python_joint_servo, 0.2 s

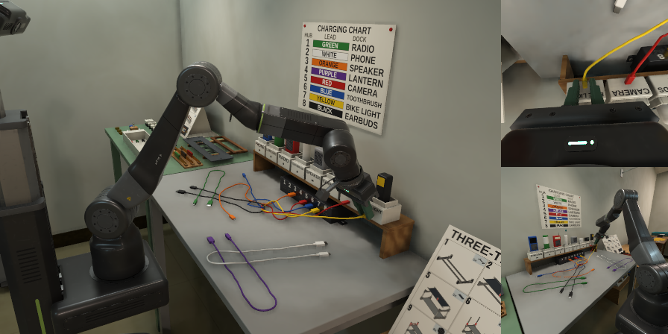R joints 30 42 59 19 53 -38, 658 -345 122, 51 0 -86, 0 100 0, 19. Torso joints 325. Base. Camera -68 -1038 610, 44 82 -36, 88 -47 1
arm.servo_j([0.516, 0.737, 1.037, 0.328, 0.917, -0.659])
arm.gripper.move(0.019)
torso.move(0.325)
base.move(0.000, 0.000, 0.000)

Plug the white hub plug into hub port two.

arm.servo_j([0.522, 0.715, 1.047, 0.328, 0.930, -0.661])
